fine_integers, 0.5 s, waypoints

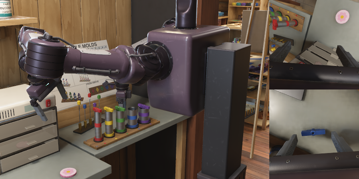R 532 -214 45, 0 0 -100, 53 -85 0, 82. L 424 289 239, 2 -41 -91, -13 90 -41, 110. Base. Camera -532 1008 654, 60 -75 -29, -78 -63 -1
53193,-21415,4483,30162,8666,-39,8180,42372,28888,23911,2002,-30559,6640,11000,0,0,0

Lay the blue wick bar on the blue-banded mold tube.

53145,-21253,1444,30182,8819,3,8180,42410,28893,23896,2004,-30556,6633,11000,1,4,1
